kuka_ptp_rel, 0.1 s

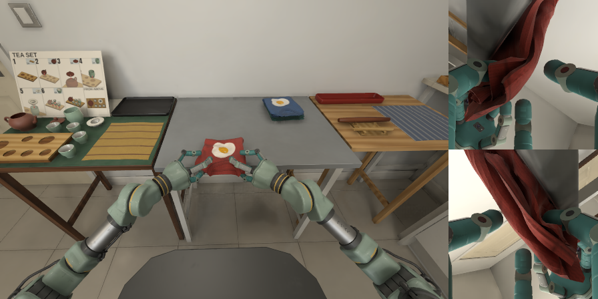R joints 23 34 -35 118 -153 34 66, 551 -61 41, 72 68 -12, -67 63 -39, 43, tips 0 -30 146, 25 15 146, -25 15 145. L joints 22 31 -33 118 -153 36 62, 552 56 41, 72 -68 -13, 67 63 39, 43, tips 0 30 146, 25 -14 146, -25 -15 145. Torso joints 243. Base. Camera 108 -2 486, 75 -2 -67, -3 -100 0

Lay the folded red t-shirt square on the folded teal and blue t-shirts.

R: GRIP(45.3)
R: SET_thumb({thumb_x 0.0, thumb_y 3.1, thumb_z -0.5})
R: SET_index({index_x -4.1, index_y -1.3, index_z -1.5})
R: SET_middle({middle_x 3.1, middle_y -2.2, middle_z -0.5})
L: GRIP(45.3)
L: SET_thumb({thumb_x 0.0, thumb_y -2.8, thumb_z 0.0})
L: SET_index({index_x -4.2, index_y 1.2, index_z -1.2})
L: SET_middle({middle_x 3.0, middle_y 2.2, middle_z -0.2})
